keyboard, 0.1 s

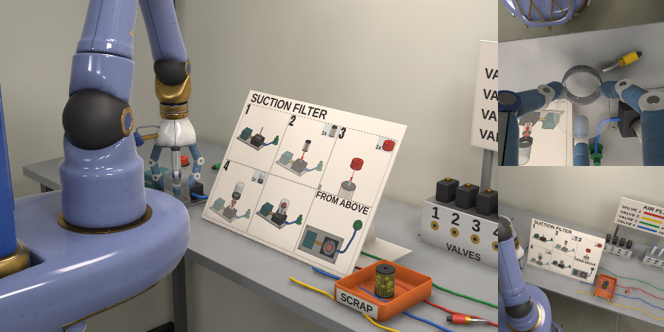R -159 540 1513, 0 100 -1, -10 1 99, 46, tips 0 -30 146, 27 17 146, -26 16 146. Base. Camera 1448, 0 31 95, 100 1 0

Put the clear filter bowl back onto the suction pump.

> a1 r10 w8 q12 x15
